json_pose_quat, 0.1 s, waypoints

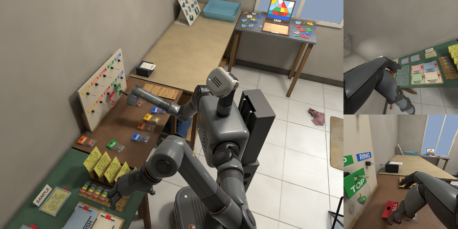R 472 -643 863, 31 -51 -80, -68 -71 19, 88, tips 17 -6 124, 28 98 125, 6 99 125, -17 98 121. L 468 387 1355, 0 0 -100, -100 0 0, 96, tips 17 13 122, 29 -106 123, 6 -107 125, -18 -107 121. Base. Camera 414 777 2098, -11 -69 -71, -99 15 1
{"right": {"position": [0.472, -0.643, 0.863], "rotation": [0.196, 0.890, -0.329, 0.246], "gripper": 0.088, "thumb": [0.017, -0.006, 0.124], "index": [0.028, 0.098, 0.125], "middle": [0.006, 0.099, 0.125], "ring": [-0.017, 0.098, 0.121]}, "left": {"position": [0.468, 0.387, 1.355], "rotation": [0.000, 0.707, -0.707, 0.000], "gripper": 0.096, "thumb": [0.017, 0.013, 0.122], "index": [0.029, -0.106, 0.123], "middle": [0.006, -0.107, 0.125], "ring": [-0.018, -0.107, 0.121]}, "base": [0.000, 0.000, 0.000]}

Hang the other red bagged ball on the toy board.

{"right": {"position": [0.459, -0.640, 0.859], "rotation": [0.081, 0.940, -0.307, 0.129], "index": [0.029, 0.098, 0.125]}, "left": {"position": [0.467, 0.386, 1.355]}}
